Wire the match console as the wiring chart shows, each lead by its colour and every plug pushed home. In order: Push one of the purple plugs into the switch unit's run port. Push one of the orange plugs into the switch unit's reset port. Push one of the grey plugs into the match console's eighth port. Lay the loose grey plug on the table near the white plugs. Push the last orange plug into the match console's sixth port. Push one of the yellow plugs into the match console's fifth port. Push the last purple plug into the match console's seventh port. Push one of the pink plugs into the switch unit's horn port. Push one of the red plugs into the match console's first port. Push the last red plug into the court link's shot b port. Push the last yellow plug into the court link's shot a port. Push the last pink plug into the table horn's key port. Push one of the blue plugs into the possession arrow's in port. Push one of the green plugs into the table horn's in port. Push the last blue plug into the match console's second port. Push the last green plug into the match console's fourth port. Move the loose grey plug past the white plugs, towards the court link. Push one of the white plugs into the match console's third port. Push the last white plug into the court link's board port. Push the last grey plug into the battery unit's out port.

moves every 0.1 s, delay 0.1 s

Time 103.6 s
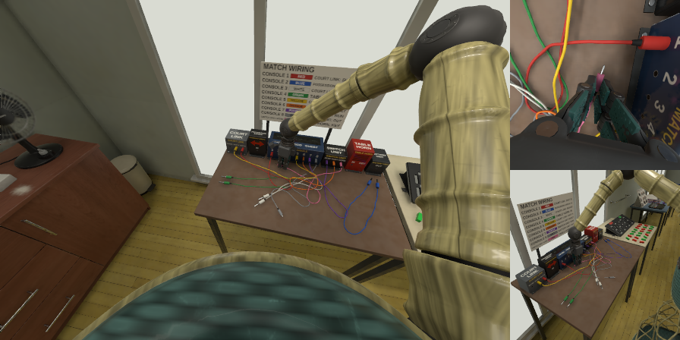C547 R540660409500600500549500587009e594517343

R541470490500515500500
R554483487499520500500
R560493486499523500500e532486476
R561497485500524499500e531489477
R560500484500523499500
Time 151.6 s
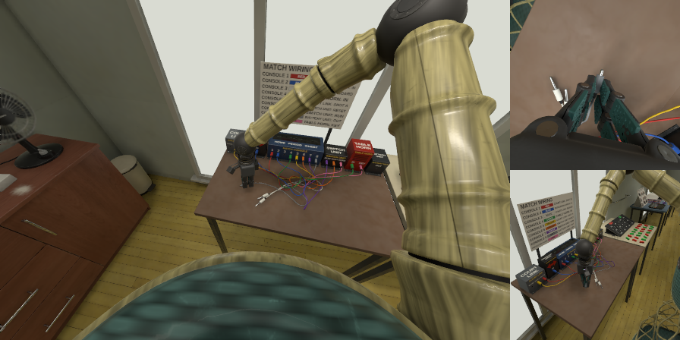C547 R489658375500600499492501600010e567513347

R483520513501525500500e470510507
R490522507501516500500e480513507
R497520503501506500500e487511506
R500512501e494506503
R500504499500500500500e498502501
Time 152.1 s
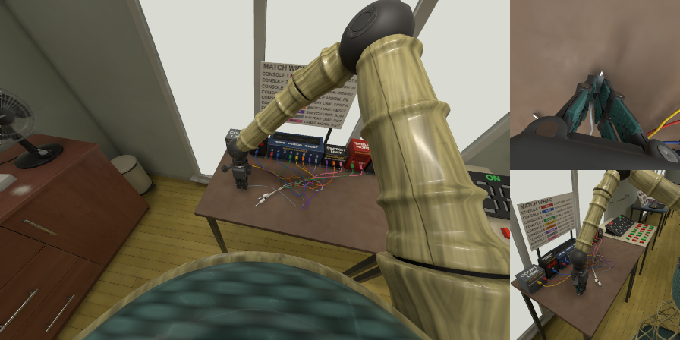C547 R485668379500600500517500599010e556519350

hold
hold
hold
R499499500500500500515
R499499500500500500511
hold
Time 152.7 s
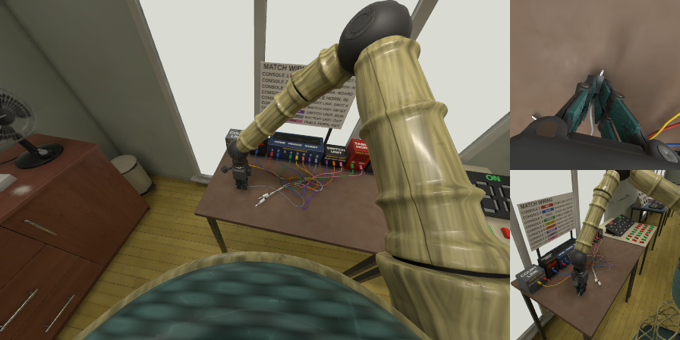C547 R485668379500600500517500598023e556519350

hold
R500496500
R500486500
R504477498500497500500
R515472494500491500500
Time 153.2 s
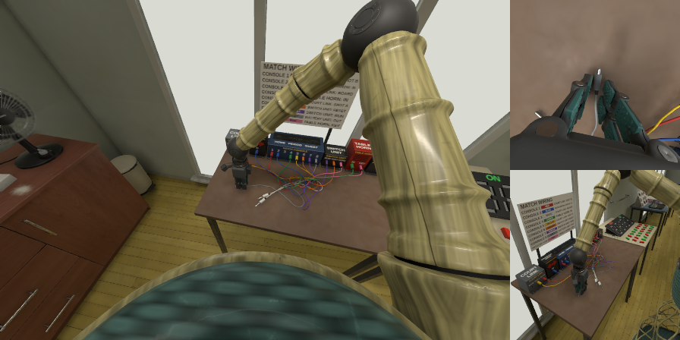C547 R485662379500600500515500599021e559515348

R528475490500483500500e540485489
R542485484499474500500
R549493482499469500540
R548496483499470500540
R540497485499474500538e545500489
